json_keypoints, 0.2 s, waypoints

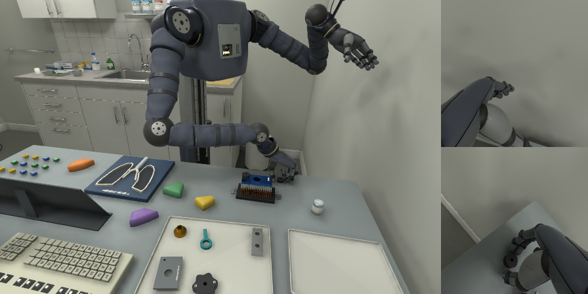R 421 -48 17, 0 0 -100, 66 75 0, 34, tips 15 22 124, 24 72 125, 7 72 125, -10 41 65, -22 40 58. L 531 183 420, 60 -45 -66, -50 -86 13, 96, tips 15 12 123, 21 -106 124, 4 -106 125, -13 -107 122, -28 -104 102. Base. Camera 758 -741 535, -60 65 -46, 73 68 0
{"right": {"points": [421.4, -48.2, 137.0, 403.0, -68.5, 17.0, 438.9, -27.8, 16.9], "thumb": [15.1, 22.4, 124.4], "index": [24.0, 71.7, 125.5], "middle": [6.7, 71.6, 125.2], "ring": [-9.7, 40.9, 65.1], "little": [-21.6, 39.8, 58.0]}, "left": {"points": [459.5, 236.8, 499.7, 502.2, 133.2, 427.6, 560.1, 232.5, 412.4], "thumb": [15.0, 12.0, 123.1], "index": [21.1, -105.6, 124.2], "middle": [4.0, -106.2, 125.3], "ring": [-12.6, -106.9, 121.5], "little": [-28.2, -104.4, 102.2]}, "base": [0.0, 0.0, 0.000]}

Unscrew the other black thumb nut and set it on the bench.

{"right": {"points": [421.1, -47.8, 148.3, 400.6, -66.6, 28.4, 440.9, -28.9, 28.3], "thumb": [14.5, 22.0, 124.4], "index": [24.0, 71.8, 125.5], "middle": [6.6, 71.7, 125.1], "ring": [-9.7, 39.9, 65.8], "little": [-21.3, 39.8, 58.1]}, "left": {"points": [459.4, 236.6, 499.8, 502.1, 133.0, 427.6, 560.0, 232.3, 412.5]}, "base": [0.0, -0.1, 0.000]}
